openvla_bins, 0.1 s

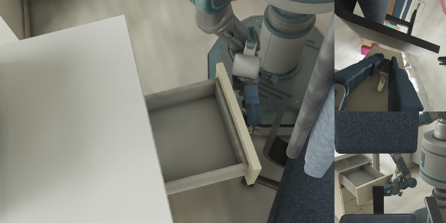R 221 23 901, 0 90 -43, -8 -43 -90, 17. Camera 1377, -10 -43 -90

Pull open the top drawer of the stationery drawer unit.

128 128 128 127 128 128 0
